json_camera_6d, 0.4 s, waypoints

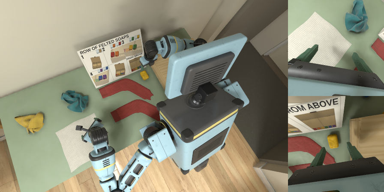R 21 -211 1044, -10 30 95, 84 -49 24, 68. L -326 191 886, -52 0 85, 51 -81 31, 110. Base. Camera 1868, 10 -30 -95
{"right": {"position": [0.021, -0.211, 1.044], "rotation": [-0.532, -0.823, 0.202, 0.841, -0.485, 0.237], "gripper": 0.068}, "left": {"position": [-0.326, 0.191, 0.886], "rotation": [-0.688, -0.592, -0.420, 0.506, -0.806, 0.306], "gripper": 0.110}, "base": [0.000, 0.000, 0.000]}

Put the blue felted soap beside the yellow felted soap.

{"right": {"position": [0.070, -0.274, 1.033], "rotation": [-0.670, -0.724, 0.164, 0.736, -0.619, 0.274], "gripper": 0.068}, "left": {"position": [-0.326, 0.191, 0.886], "rotation": [-0.688, -0.592, -0.420, 0.506, -0.806, 0.307], "gripper": 0.110}, "base": [0.000, 0.000, 0.000]}
